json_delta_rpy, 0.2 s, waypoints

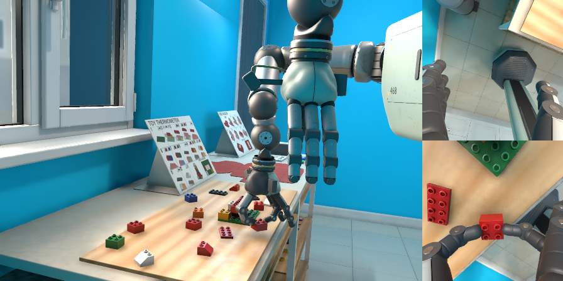R 418 -121 38, 1 0 -100, -88 -47 0, 25, tips 0 -23 129, 23 90 139, 0 20 130, -23 88 140. L 395 291 279, 0 0 -100, 0 -100 0, 126, tips 0 76 145, 23 -74 147, 0 -74 147, -23 -74 147. Base. Camera 501 863 373, 5 -99 -12, -100 -6 5

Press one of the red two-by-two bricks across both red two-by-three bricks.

{"right": {"position": {"x": 4.2, "y": -13.0, "z": 21.4}, "rotation": {"roll": -0.1, "pitch": 0.1, "yaw": -5.5}, "grip": 0.08, "thumb": {"thumb_x": 0.0, "thumb_y": 19.4, "thumb_z": -11.6}, "index": {"index_x": 0.0, "index_y": -0.4, "index_z": 0.8}, "middle": {"middle_x": 0.0, "middle_y": -30.0, "middle_z": -20.0}, "ring": {"ring_x": 0.0, "ring_y": -7.0, "ring_z": 4.0}}, "left": {"rotation": {"roll": 0.0, "pitch": -0.1, "yaw": 0.0}}, "base": {"forward": 0.1, "left": 0.0, "turn_left": 0.0}}
